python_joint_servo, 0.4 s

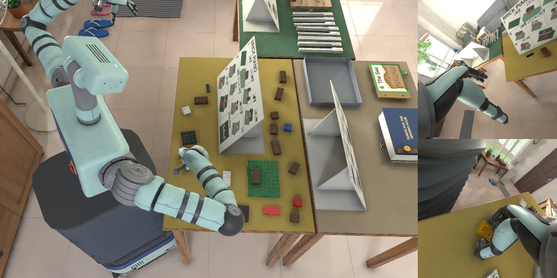R joints 65 64 -82 133 75 -48 19, 309 -91 778, -9 -4 -99, 14 99 -5, 26, tips 13 12 91, 13 65 90, 5 36 62. L joints -36 88 82 120 131 -104 56, 350 438 1122, 0 0 -100, -100 0 0, 81, tips 13 10 103, 18 -89 104, 3 -90 105. Torso joints 193. Base. Camera 78 -683 2014, 26 44 -86, 86 -51 0
right.servo_j([1.131, 1.113, -1.436, 2.323, 1.301, -0.843, 0.333])
right.gripper.move(0.026)
right.move_thumb(0.013, 0.012, 0.091)
right.move_index(0.013, 0.065, 0.090)
right.move_middle(0.005, 0.036, 0.062)
left.servo_j([-0.625, 1.544, 1.437, 2.090, 2.286, -1.813, 0.978])
left.gripper.move(0.081)
left.move_thumb(0.013, 0.010, 0.103)
left.move_index(0.018, -0.089, 0.104)
left.move_middle(0.003, -0.090, 0.105)
torso.move(0.193)
base.move(0.000, 0.000, 0.000)

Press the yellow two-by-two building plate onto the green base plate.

right.servo_j([1.130, 1.110, -1.440, 2.320, 1.297, -0.850, 0.336])
right.gripper.move(0.019)
right.move_thumb(0.013, 0.017, 0.090)
right.move_index(0.014, 0.061, 0.091)
left.servo_j([-0.625, 1.545, 1.439, 2.090, 2.287, -1.814, 0.980])
